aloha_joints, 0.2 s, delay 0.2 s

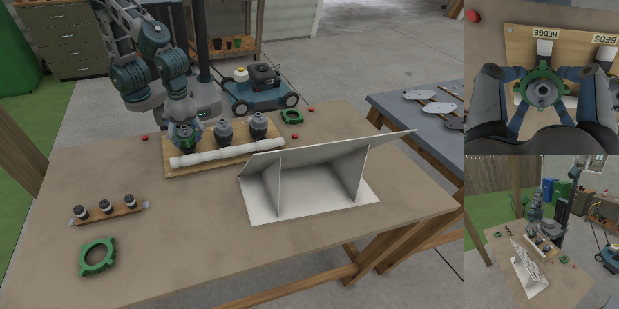R joints 61 -95 -4 132 0 53 -15, 358 3 92, 0 -1 -100, 66 76 -1, 81, tips 0 -51 157, 51 0 157, 0 49 157, -49 0 157. Torso joints 584. Base. Camera 1021 -11 647, -67 19 -72, 28 96 -1
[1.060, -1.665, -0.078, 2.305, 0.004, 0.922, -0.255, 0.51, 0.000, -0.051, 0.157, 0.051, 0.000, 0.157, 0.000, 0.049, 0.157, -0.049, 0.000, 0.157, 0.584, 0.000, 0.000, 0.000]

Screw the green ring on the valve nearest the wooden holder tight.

[1.058, -1.665, -0.082, 2.311, -0.010, 0.915, 0.695, 0.42, 0.000, -0.041, 0.155, 0.034, 0.000, 0.154, 0.000, 0.034, 0.153, -0.035, 0.000, 0.154, 0.584, 0.000, 0.000, 0.000]
